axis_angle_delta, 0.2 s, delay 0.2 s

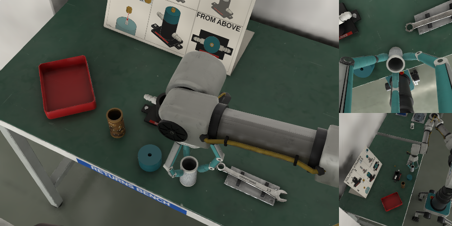R 403 -116 73, 0 0 -100, -78 -62 0, 36, tips 0 -24 200, 21 12 200, -22 13 200. Base. Camera 39 -253 845, 50 26 -83, 45 -89 0

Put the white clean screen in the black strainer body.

gripper: 1.8; thumb: 0.0 1.4 -0.5; index: -1.9 -1.1 -0.7; middle: 1.8 -1.1 -0.7
base: 0.0 0.0 0.0
